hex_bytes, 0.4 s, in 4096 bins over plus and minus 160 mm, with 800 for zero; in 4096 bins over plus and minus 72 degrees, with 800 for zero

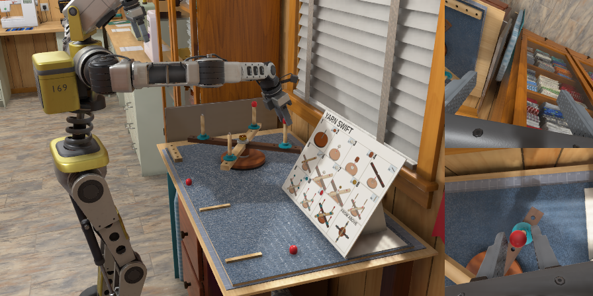R 212 587 1648, 38 91 19, 44 0 -90, 33. L -335 340 2002, 23 97 11, -43 0 90, 110. Base. Camera 778, -1 39 92, 100 2 0

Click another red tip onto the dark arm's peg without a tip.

7FD80466F800800800B35800800800800800800000800800800
